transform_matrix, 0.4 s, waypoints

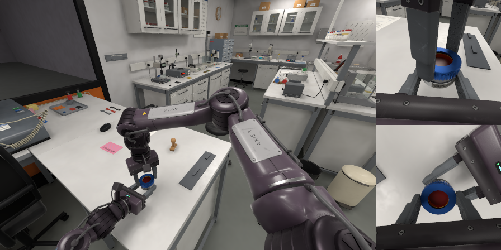R 556 -193 100, 0 0 -100, 13 99 0, 60. L 556 -191 62, 39 -88 -28, -91 -41 0, 55. Base. Camera 127 -59 605, 66 -55 -51, -64 -77 0
right matrix: -0.992 0.125 0.002 0.556 0.125 0.992 -0.004 -0.193 -0.003 -0.004 -1.000 0.100; gripper: 0.060
left matrix: 0.117 -0.912 0.392 0.556 -0.252 -0.409 -0.877 -0.191 0.961 0.004 -0.278 0.062; gripper: 0.055
base: 0.000 0.000 0.000

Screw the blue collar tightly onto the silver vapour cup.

right matrix: -0.979 0.203 0.001 0.556 0.203 0.979 -0.003 -0.193 -0.002 -0.003 -1.000 0.101; gripper: 0.074
left matrix: 0.115 -0.912 0.395 0.556 -0.252 -0.411 -0.876 -0.192 0.961 0.001 -0.276 0.061; gripper: 0.039
